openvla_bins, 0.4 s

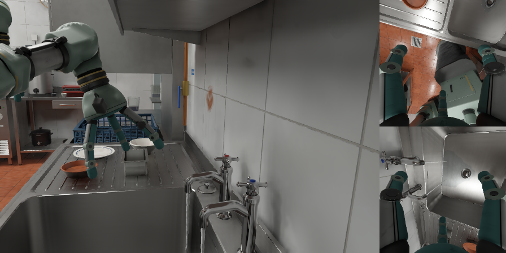R -138 57 615, 36 91 19, -90 28 34, 142, tips 0 -82 147, 71 41 147, -71 41 147. L -570 -96 874, -3 98 21, 83 14 -54, 142, tips 0 82 147, 71 -41 147, -71 -41 147. Camera 1335, 2 -98 -21

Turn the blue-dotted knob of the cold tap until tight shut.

190 143 121 121 104 78 255 128 128 128 128 128 128 128 128 128 128 128 128 128 128 128 255 128 128 128 128 128 128 128 128 128
